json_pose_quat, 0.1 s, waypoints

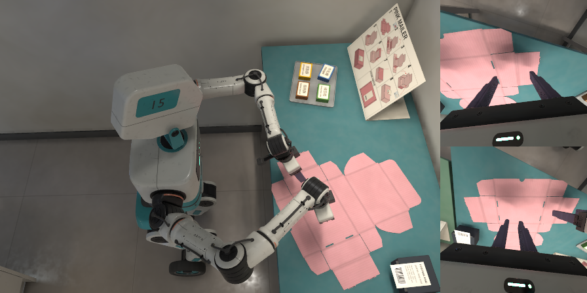R 564 -199 1073, 28 8 -96, -22 97 2, 26. L 509 13 957, 36 8 -93, -37 93 -7, 90. Base. Camera 275 -613 2329, -4 47 -88, 100 -1 -5
{"right": {"position": [0.564, -0.199, 1.073], "rotation": [0.144, -0.109, 0.983, 0.027], "gripper": 0.026}, "left": {"position": [0.509, 0.013, 0.957], "rotation": [0.187, -0.193, 0.963, 0.003], "gripper": 0.090}, "base": [0.000, 0.000, 0.000]}

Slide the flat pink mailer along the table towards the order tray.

{"right": {"position": [0.576, -0.218, 1.050], "rotation": [0.137, -0.102, 0.985, 0.024], "gripper": 0.012}, "left": {"position": [0.517, 0.003, 0.948], "rotation": [0.210, -0.188, 0.959, 0.018]}}
